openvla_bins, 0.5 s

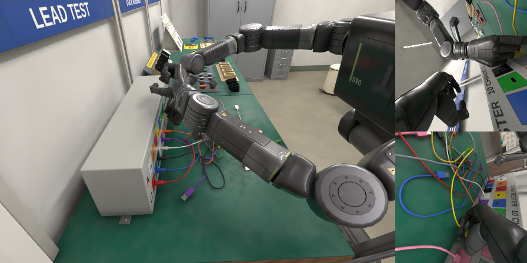R -92 -37 785, -46 64 62, 4 71 -70, 0, tips 17 41 106, 19 51 108, 7 45 63, -10 44 56, -22 42 51. L -125 -150 610, -91 -24 35, -41 69 -60, 10, tips 17 -29 106, 17 -65 108, 6 -43 75, -10 -40 66, -21 -39 60. Base. Camera 431, -2 -83 -56

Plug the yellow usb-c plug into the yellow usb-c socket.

129 123 128 128 119 138 0 128 128 128 128 128 128 128 128 128 128 128 128 128 128 128 128 128 128 128 128 128 26 128 128 128 128 128 128 128 128 128 128 128 128 128 128 128 128 128 128
